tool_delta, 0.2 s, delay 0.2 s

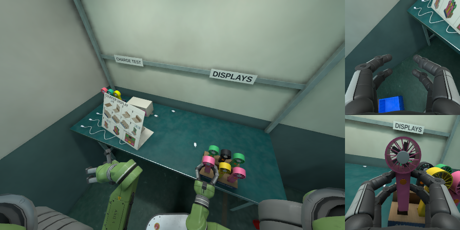R 188 620 247, 36 -4 93, 92 -17 -36, 23, tips 19 -18 146, 18 21 145, -18 21 146, -18 -18 146. L -344 560 203, -77 58 27, 60 53 60, 45, tips 18 30 147, 18 -31 147, -18 -31 147, -18 31 147. Base. Camera 771, 0 70 71, 100 0 0

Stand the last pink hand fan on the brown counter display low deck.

R492498501500500499485t500531484i501455473m501455472r501543473 L500500500t500500500i500500500m500500500r500500500 B500500500
